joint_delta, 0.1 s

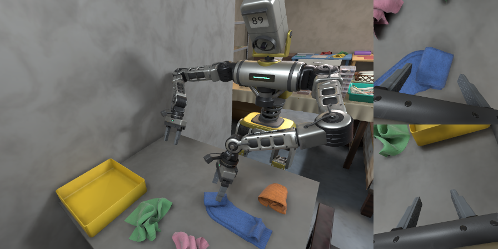R joints 65 78 -85 123 50 -56 53, 436 -311 136, 50 4 -86, 7 -100 0, 60. L joints 76 21 -102 88 61 -58 28, 503 23 65, 32 -17 -93, -73 -67 -13, 94. Torso joints 448. Base. Camera 943 330 637, -63 -63 -45, -68 73 -8

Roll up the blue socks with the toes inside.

L483499497474515533442500 B500500500
